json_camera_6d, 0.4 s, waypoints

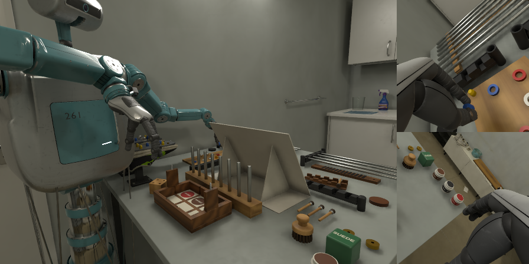R -142 44 567, 4 98 18, 78 8 -62, 96, tips 15 -12 123, 21 106 124, 4 106 125. L 134 69 1448, 5 98 19, -74 16 -66, 2, tips 15 -34 125, 16 -58 126, 6 -44 66. Base. Camera 416, -4 -98 -18
{"right": {"position": [-0.142, 0.044, 0.567], "rotation": [0.625, -0.170, 0.762, 0.779, 0.082, -0.621], "gripper": 0.096, "thumb": [0.015, -0.012, 0.123], "index": [0.021, 0.106, 0.124], "middle": [0.004, 0.106, 0.125]}, "left": {"position": [0.134, 0.069, 1.448], "rotation": [0.675, 0.108, -0.730, -0.736, 0.162, -0.657], "gripper": 0.002, "thumb": [0.015, -0.034, 0.125], "index": [0.016, -0.058, 0.126], "middle": [0.006, -0.044, 0.066]}, "base": [0.000, 0.000, 0.000]}

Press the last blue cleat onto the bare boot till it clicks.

{"right": {"position": [-0.143, 0.045, 0.567], "rotation": [0.625, -0.170, 0.762, 0.779, 0.082, -0.621], "gripper": 0.096, "thumb": [0.015, -0.012, 0.123], "index": [0.021, 0.106, 0.124], "middle": [0.004, 0.106, 0.125]}, "left": {"position": [0.122, -0.019, 1.406], "rotation": [0.608, 0.119, -0.785, -0.793, 0.148, -0.592], "gripper": 0.000, "thumb": [0.016, -0.044, 0.122], "index": [0.017, -0.049, 0.123], "middle": [0.006, -0.045, 0.065]}, "base": [0.000, 0.000, 0.000]}
